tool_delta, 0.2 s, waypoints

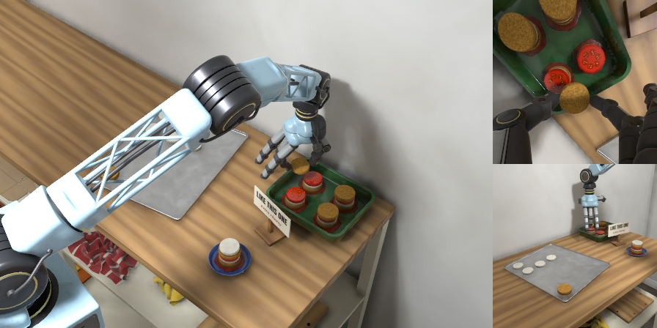R 166 1236 1259, -2 100 0, -97 -2 -25, 50, tips 0 -38 176, 30 113 166, 0 35 178, -30 113 166. Base. Camera 2195, 1 70 71, 100 -1 0

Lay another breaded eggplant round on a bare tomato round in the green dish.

R516466504501500501485t500502499i500500500m500497500r500500500 B500500500
